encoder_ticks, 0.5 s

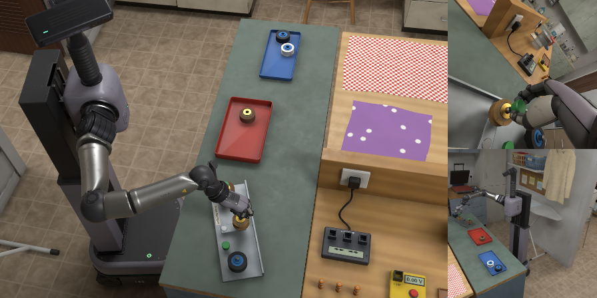R joints 130 84 54 105 -108 -63 40, 502 -379 1010, 0 1 -100, 96 -27 0, 14, tips 12 27 104, 20 53 104, 5 53 104, -9 36 47. Torso joints 777. Base. Camera 551 -1161 2381, -6 60 -80, 100 1 -7
3527,3006,2664,3241,819,1332,2505,14,12,27,104,20,53,104,5,53,104,-9,36,47,777,0,0,2048

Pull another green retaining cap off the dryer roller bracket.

3531,3133,2650,3448,719,1281,2565,0,14,44,98,19,44,102,4,46,101,-9,36,47,777,0,0,2048
